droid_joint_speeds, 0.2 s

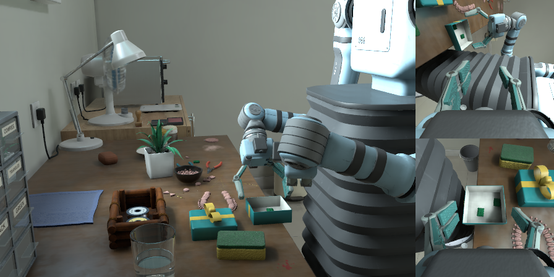R joints 0 3 102 49 -99 -81, 306 -65 45, -1 71 -71, 100 2 0, 106. L joints 9 23 103 95 -108 15, 282 116 182, -26 -88 -41, -12 -39 91, 60. Torso joints 368. Camera 534 895 430, -9 -97 -24, -99 10 -2

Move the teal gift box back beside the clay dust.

[-0.03, -0.01, -0.20, -0.03, 0.15, -0.17, 0.12, 0.00, 0.00, 0.00, 0.00, 0.00, 0.00, 0.50, 0.000]
